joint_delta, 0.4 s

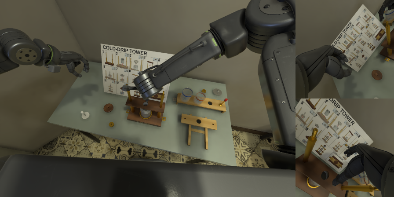R joints 109 6 -125 117 57 -72 129, 443 17 218, 1 0 -100, 99 -13 1, 79, tips 12 -7 104, 20 85 105, 5 85 105, -9 34 54, -19 34 48. L joints 121 82 -124 123 81 -49 18, 463 296 306, 0 -1 -100, -90 43 0, 20, tips 13 -24 103, 19 -56 104, 5 -57 104, -8 -34 55, -18 -33 49. Torso joints 766. Base. Head 3 59. Camera 122 6 681, 52 3 -85, 5 -100 0

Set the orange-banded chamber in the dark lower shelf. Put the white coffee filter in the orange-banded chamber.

R557687463522471620298499t500500500i500500500m500500500r500499502l500500501 L381576454422647621094510t499505501i500495501m500496501r500500501l500500501 B500500500
